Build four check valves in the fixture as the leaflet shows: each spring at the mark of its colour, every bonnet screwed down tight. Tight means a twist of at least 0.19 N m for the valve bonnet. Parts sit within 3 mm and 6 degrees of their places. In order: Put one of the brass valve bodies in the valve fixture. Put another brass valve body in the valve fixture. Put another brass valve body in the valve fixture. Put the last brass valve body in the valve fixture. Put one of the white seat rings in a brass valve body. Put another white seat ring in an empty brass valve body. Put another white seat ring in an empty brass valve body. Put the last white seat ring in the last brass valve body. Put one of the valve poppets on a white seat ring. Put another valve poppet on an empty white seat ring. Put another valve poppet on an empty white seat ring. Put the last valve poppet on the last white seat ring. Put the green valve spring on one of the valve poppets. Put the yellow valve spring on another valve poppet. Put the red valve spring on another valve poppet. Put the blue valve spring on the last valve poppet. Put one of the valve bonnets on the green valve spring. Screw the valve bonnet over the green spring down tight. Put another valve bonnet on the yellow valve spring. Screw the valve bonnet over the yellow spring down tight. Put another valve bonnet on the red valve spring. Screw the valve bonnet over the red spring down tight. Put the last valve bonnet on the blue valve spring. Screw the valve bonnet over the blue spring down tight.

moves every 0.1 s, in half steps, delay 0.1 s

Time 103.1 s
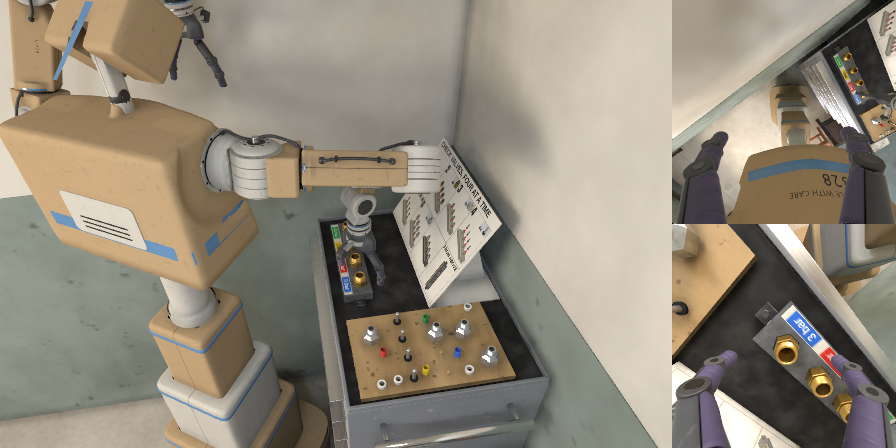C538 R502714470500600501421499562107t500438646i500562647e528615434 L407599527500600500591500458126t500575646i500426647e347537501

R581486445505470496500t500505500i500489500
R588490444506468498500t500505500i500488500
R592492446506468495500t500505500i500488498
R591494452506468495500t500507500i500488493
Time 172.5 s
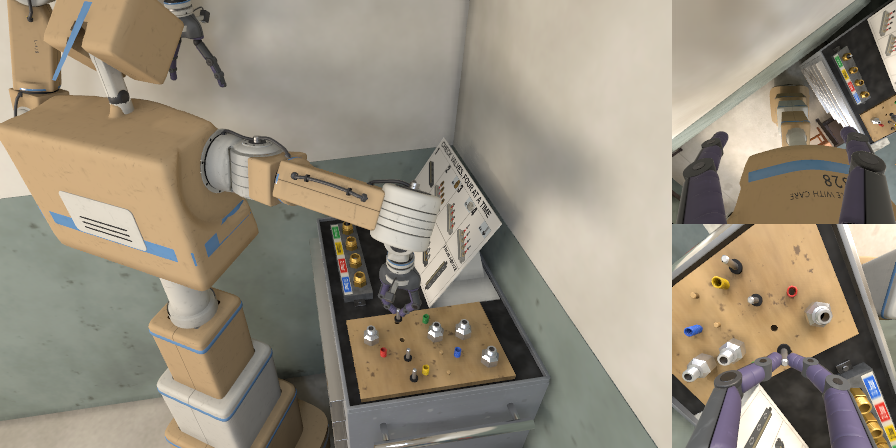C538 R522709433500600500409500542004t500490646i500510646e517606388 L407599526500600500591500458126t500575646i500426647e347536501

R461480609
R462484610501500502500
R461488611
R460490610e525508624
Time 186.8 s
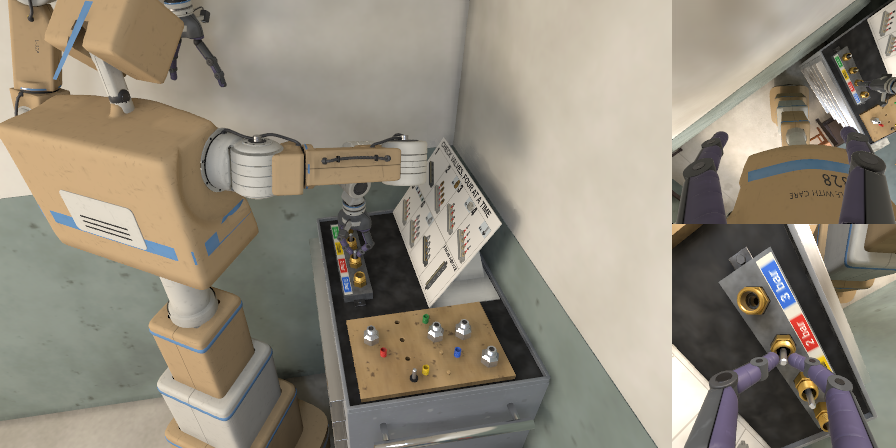C538 R499715490498600501409498542010t500486646i500512647e524620449 L407599526500600500591500458126t500575646i500426647e347537501

hold
R498482497
R498462494
R506456468500504500500
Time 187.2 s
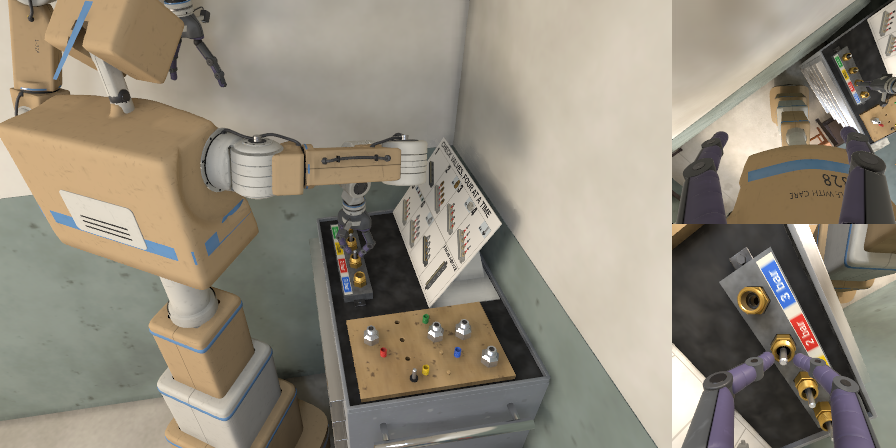C538 R499714490498600501409498542021t500481646i500518647e524619449 L407599527500600500591500458126t500575646i500426647e347537501

R517468430500510500500
R529482401499512498500
R530490390499512498500
R529492389500512500500
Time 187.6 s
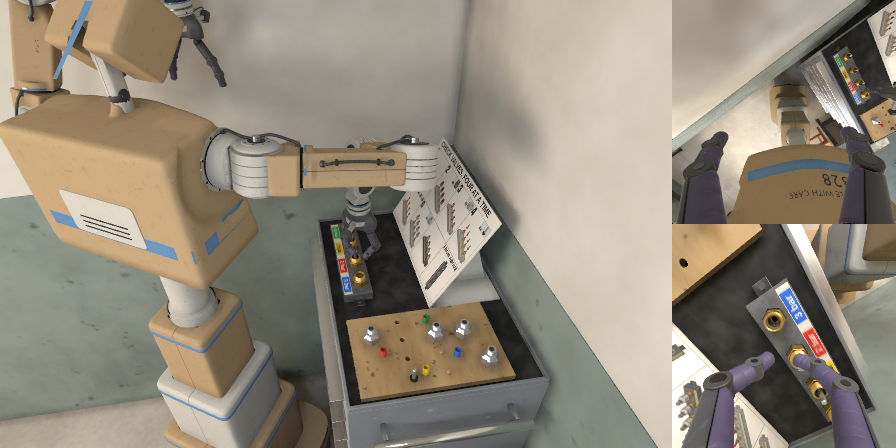C538 R503708478499600501412498547021t500481646i500518647e528615436 L407599526500600500591500458126t500575646i500426647e347536501

R531494387498512501500
R530496390497512500500
R529496389499512498500
R531498387499512498500
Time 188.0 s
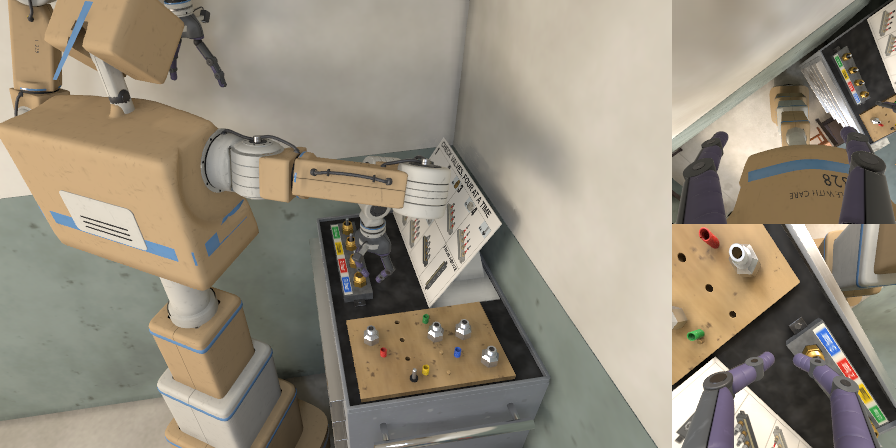C538 R510707455499600501416499554021t500481646i500518647e526611411 L407599526500600500591500458126t500575646i500426647e347537501

R531498387500512500500e452470391
R532500386500512500500e443474400 Le508504497
R531502387499512498500e442478411
R530504390499512498500
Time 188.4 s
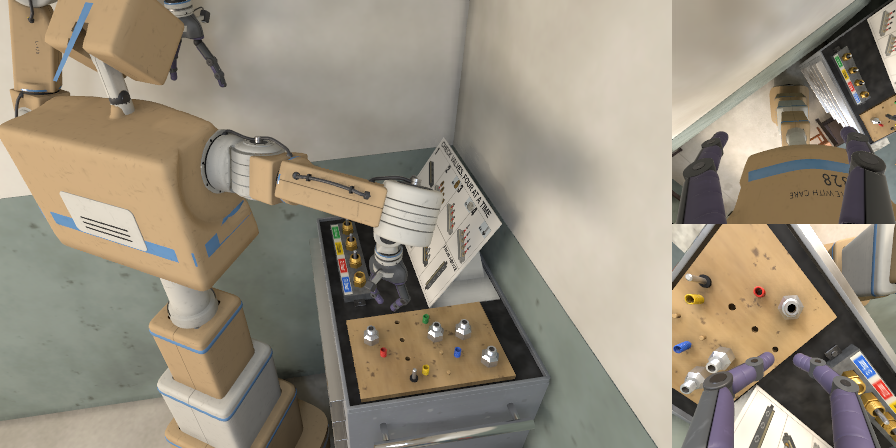C538 R517707432499600501421499561021t500481646i500518647e516605388 L407599526500600500591500458126t500575646i500426647e347537501

R530506390499512498500
R530510393499512498500
R527512403499512498500
R520516423499508498500
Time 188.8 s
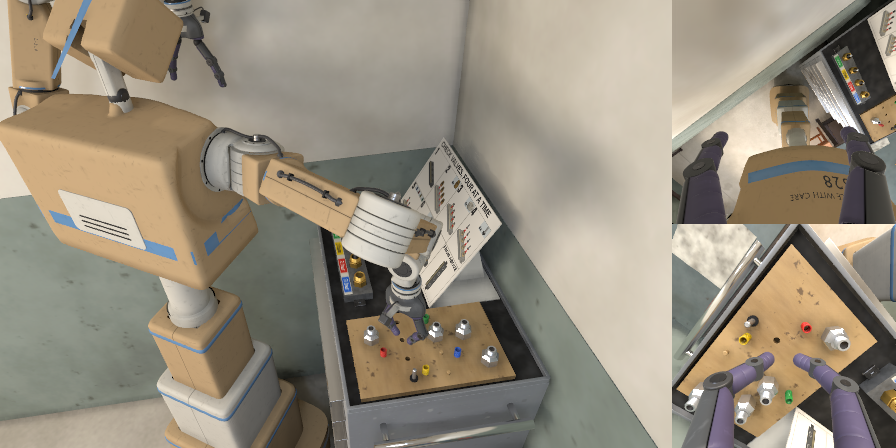C538 R524709409500600500427500568021t500481646i500518647e506601375 L407599526500600500591500458126t500575646i500426647e347536501

R513520448
R507516472
R502506489
hold
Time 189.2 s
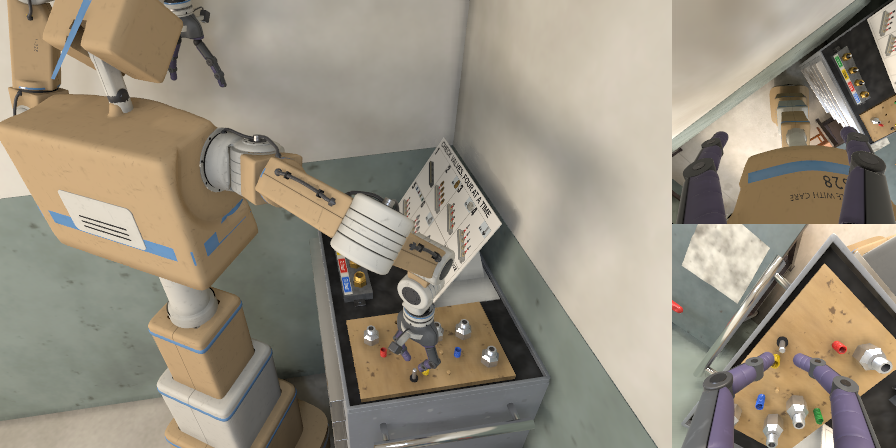C538 R528714398500600500429500570021t500481646i500518647e503600373 L407599526500600500591500458126t500575646i500426647e347536501

hold
R497500500
R497514500
R497530500e510522507
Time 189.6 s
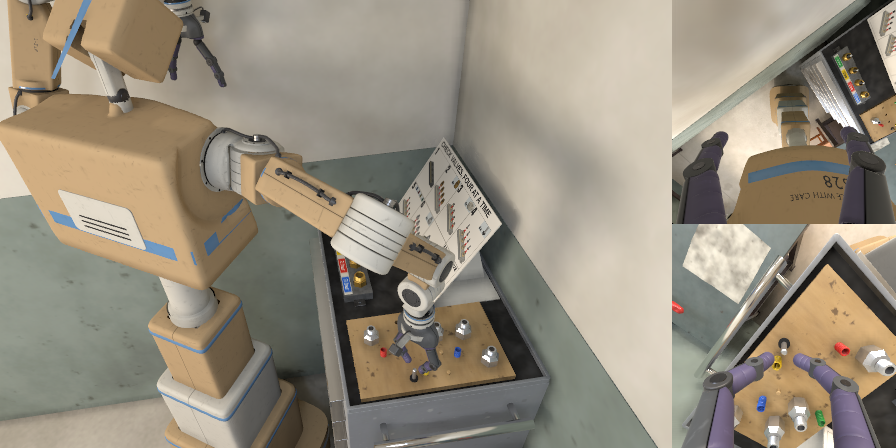C538 R528714397500600500429500570021t500481646i500518647e503600373 L407599526500600500591500458126t500575646i500426647e347536501

R497532500e512524509
R498524501e512516509
R497510500
hold
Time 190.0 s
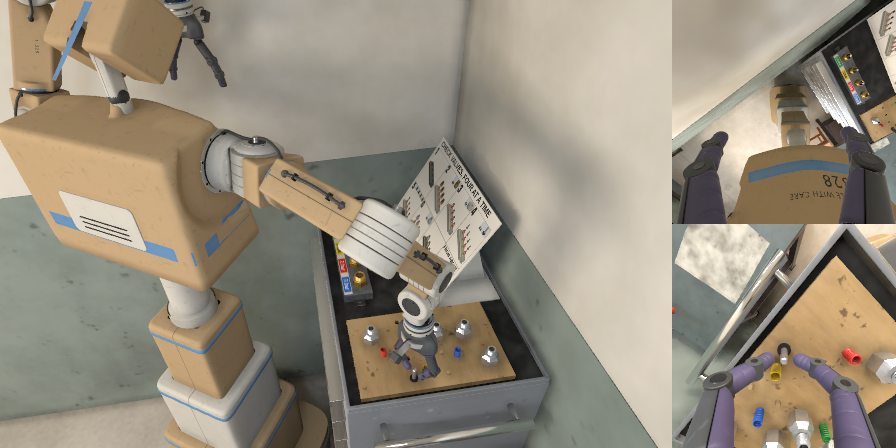C538 R528721397500600500429500570021t500481646i500518647e506604375 L407599526500600500591500458126t500575646i500426647e347537501

hold
Rt500504500i500495500
hold
Rt500504500i500495500
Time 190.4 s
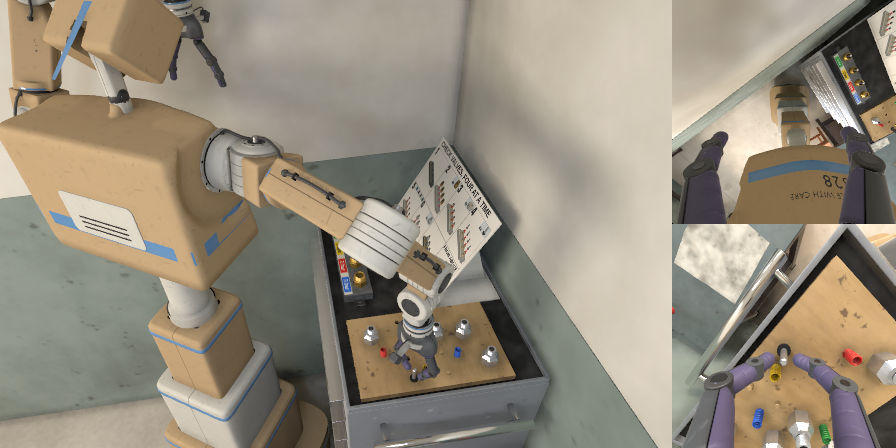C538 R528721397500600500429500570018t500483646i500517647e506605375 L407599526500600500591500458126t500575646i500426647e347536501

Rt500504500i500495500
Rt500504500i500495500
Rt500504500i500495500
Rt500504500i500495500
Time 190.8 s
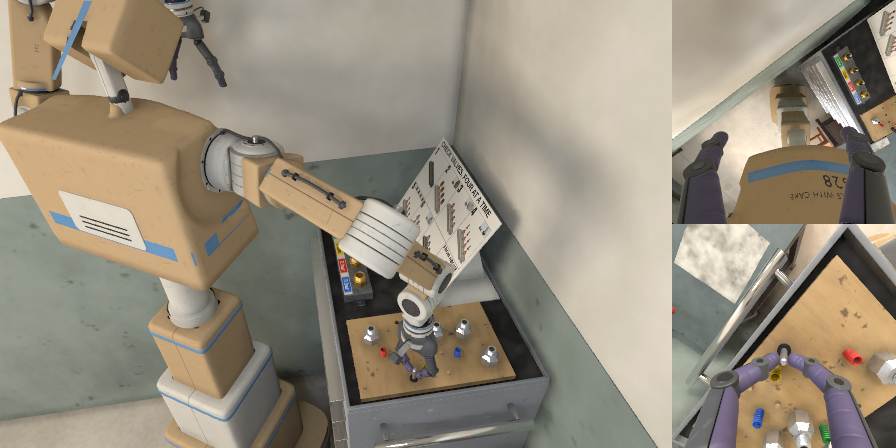C538 R528721397500600500429500570008t500487646i500511647e506605375 L407599526500600500591500458126t500575646i500426647e347536501

Rt500502499i500496498
Rt500505497i500490495
Rt500509495i500485492
Rt500510495i500485492
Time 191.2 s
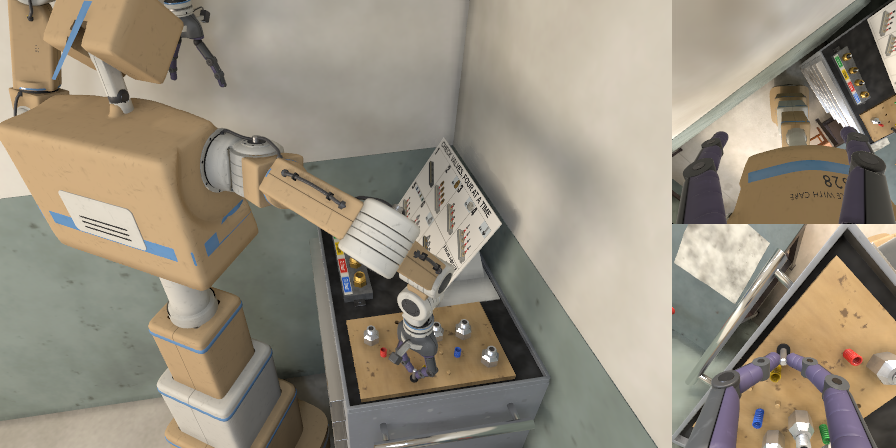C538 R528721397500600500429500570005t500488646i500509646e506605375 L407599526500600500591500458126t500575646i500426647e347536501

R497496500t500510496i500485493
R497492500
R497486500i500486494
R496480498
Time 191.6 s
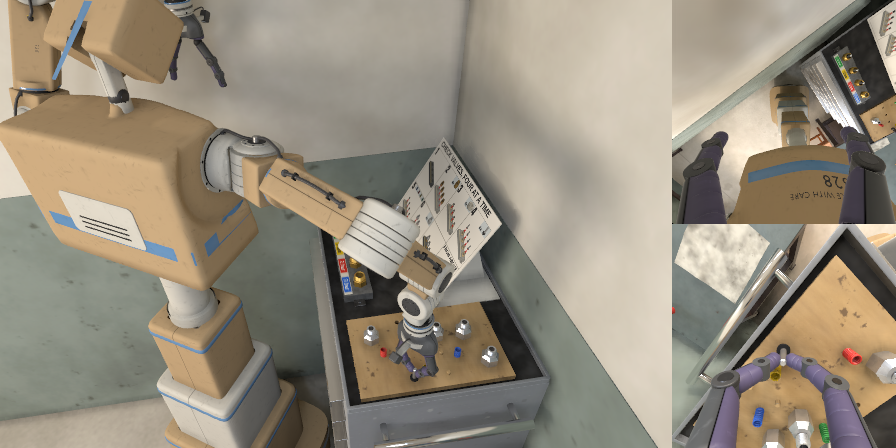C538 R528720397500600500429500570004t500489645i500509646e506604375 L407599526500600500591500458126t500575646i500426647e347536501

R496472498
R497468500
R497476500
hold
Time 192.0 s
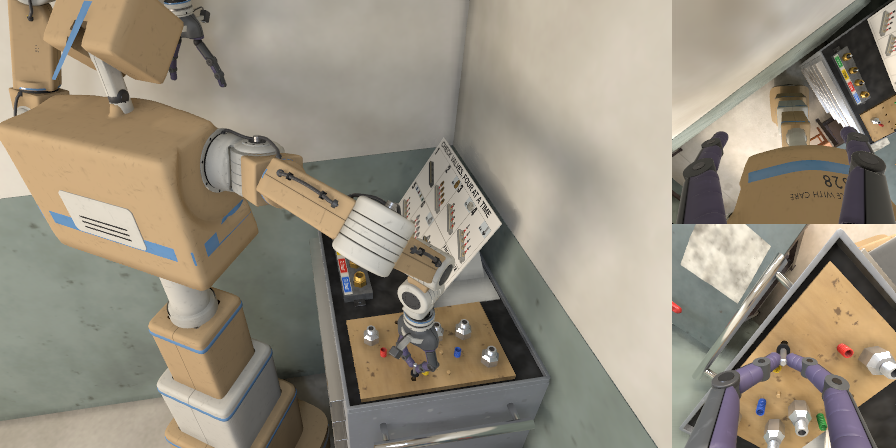C538 R528715397500600500429500570004t500489645i500509646e504602373 L407599526500600500591500458126t500575646i500426647e347536501

hold
hold
R493480510
R488464524
R479460548
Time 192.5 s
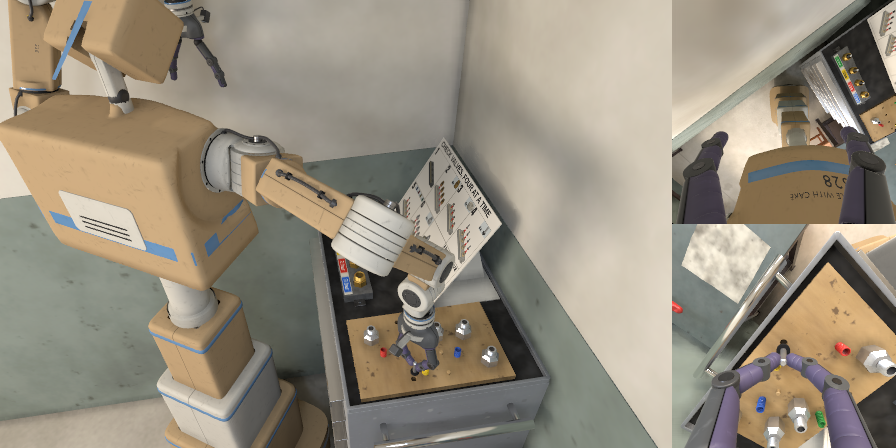C538 R528714398500600500429500570004t500489645i500509646e503601373 L407599526500600500591500458126t500575646i500426647e347536501

R469464573
R465472591
R464480596501500502500
R463486597e546524545
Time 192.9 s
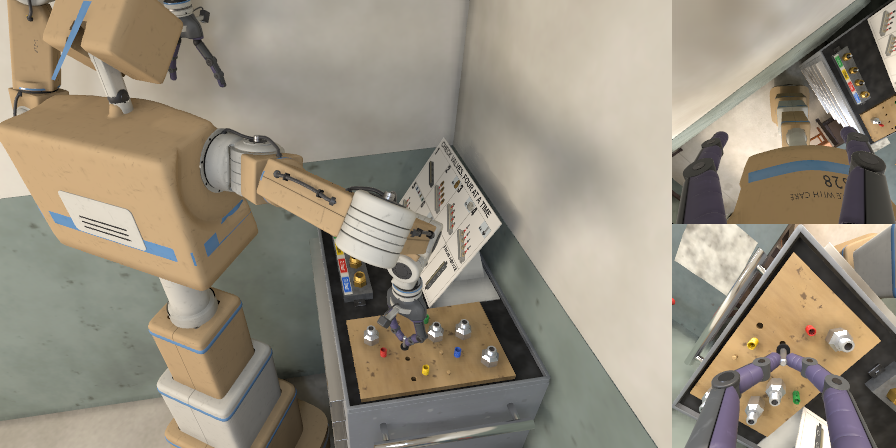C538 R523707411501600500429501570004t500489645i500509646e506600375 L407599526500600500591500458126t500575646i500426647e347536501

R463488597e551532559
R463490597
R460492597
R461494599
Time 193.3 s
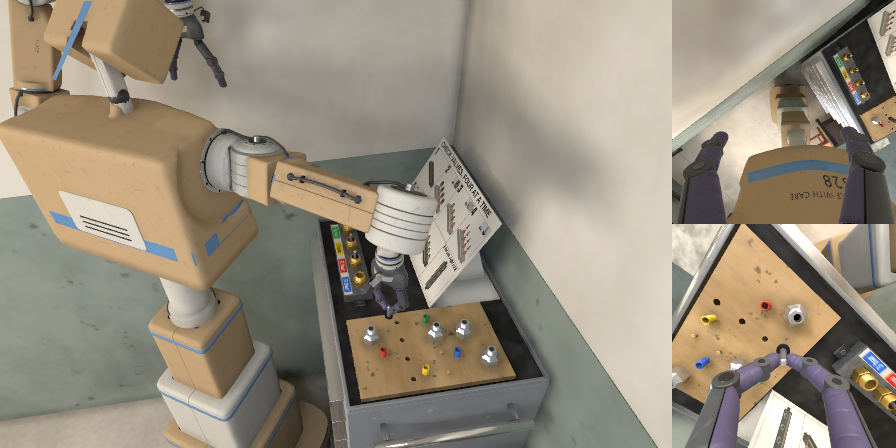C538 R516705432500600500429500570004t500489645i500509646e516605387 L407600526500600500591500458126t500575646i500426647e347537501

R462496600
R461500599
R460500597
R462502590
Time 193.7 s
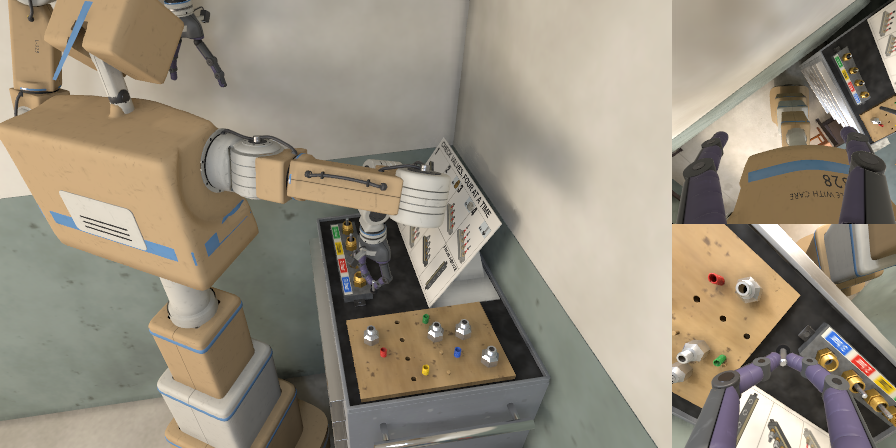C538 R508705452500600500429500570004t500489645i500509646e526610409 L407599527500600500591500458126t500575646i500426647e347537501

R468504578
R476508558
R483510540
R490510520
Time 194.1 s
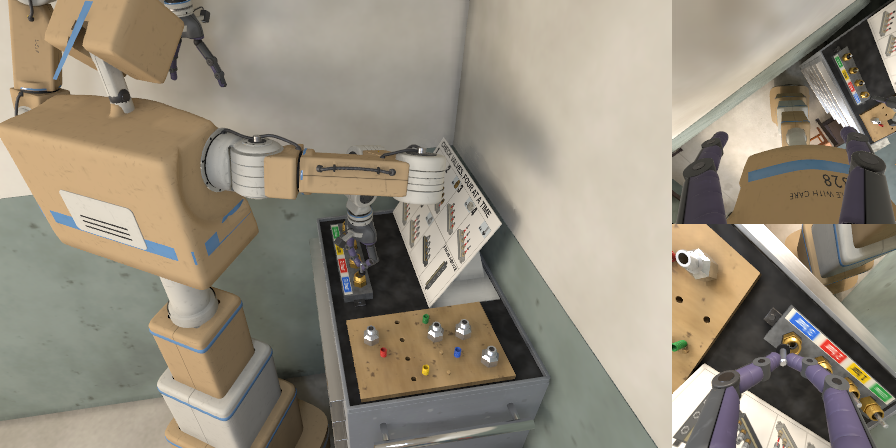C538 R502706469500600500429500570004t500489645i500509646e528615429 L407599527500600500591500458126t500575646i500426647e347536501

R495508506
hold
R496498498
hold
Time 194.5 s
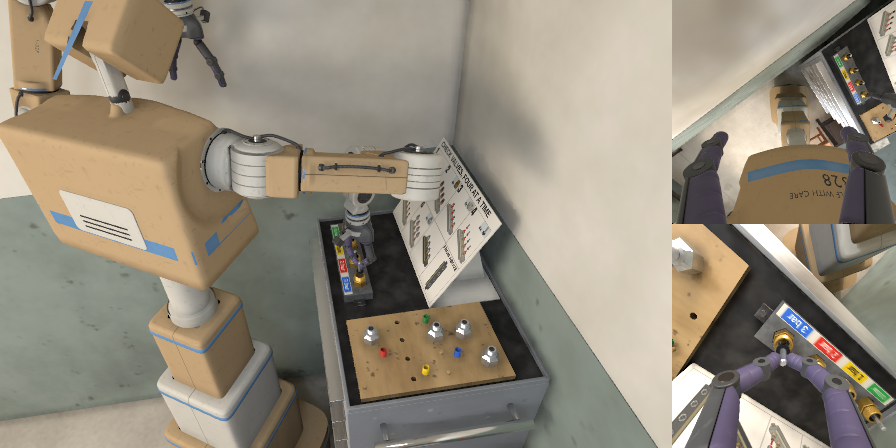C538 R501708471500600500429500570004t500489645i500509646e528616432 L407599526500600500591500458126t500575646i500426647e347536501

hold
R496506498
R496514498501500502500
R496516498
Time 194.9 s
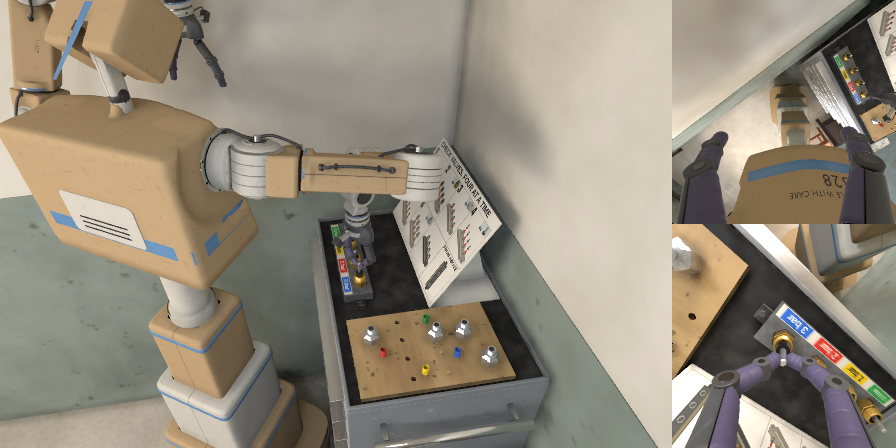C538 R501709471500600500429500570004t500489645i500509646e528616432 L407599527500600500591500458126t500575646i500426647e347536501

R499512498
R497514500
R496516498
R496512498
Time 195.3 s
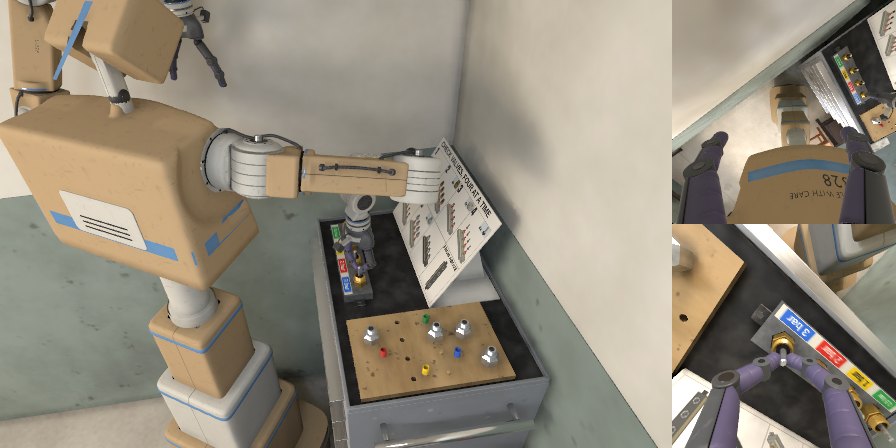C538 R501713471499600501429499570004t500489645i500509646e527618432 L407599526500600500591500458126t500575646i500426647e347536501

R497506500t500507497i500489495
Rt500502499i500496499
R498496497t500499500i500501500
Rt500497500i500503500
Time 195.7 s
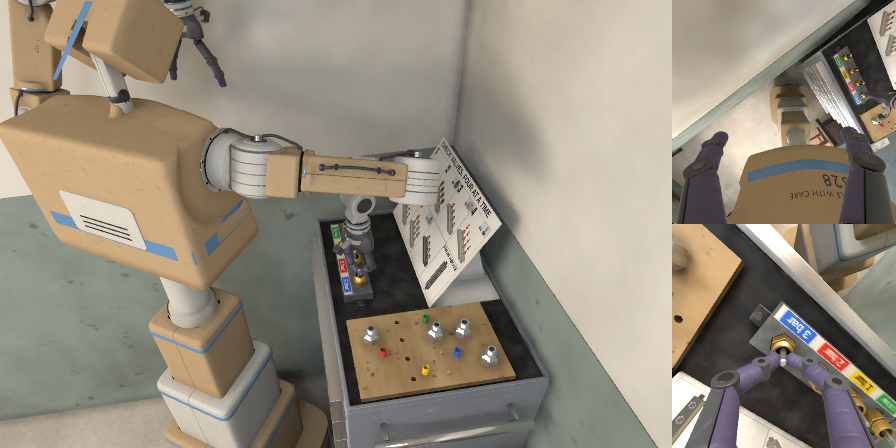C538 R501715471499600501429499570005t500488645i500510646e527619432 L407599526500600500591500458126t500575646i500426647e347536501

R497496500t500495500i500505500
Rt500493500i500508500
Rt500495500
hold
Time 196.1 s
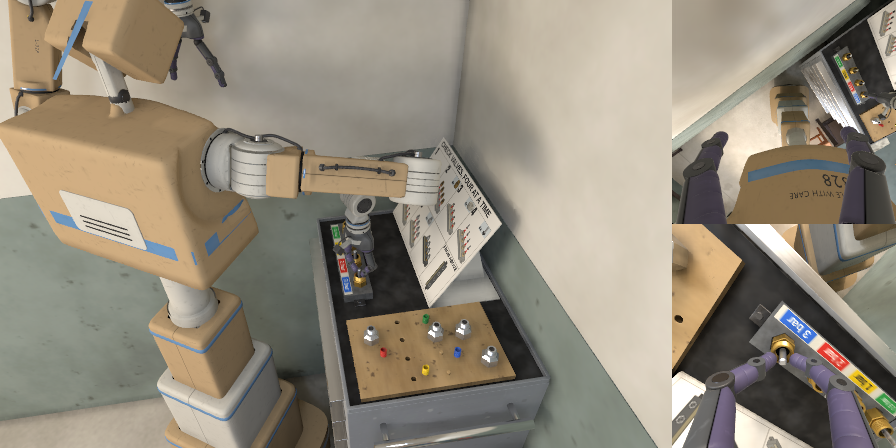C538 R501715471499600501429499570014t500483645i500514646e527619432 L407599526500600500591500458126t500575646i500426647e347536501

R496492498t500497500i500505500
R498474497500498500500t500497501
R504458492500494500500
R529460471500484500500
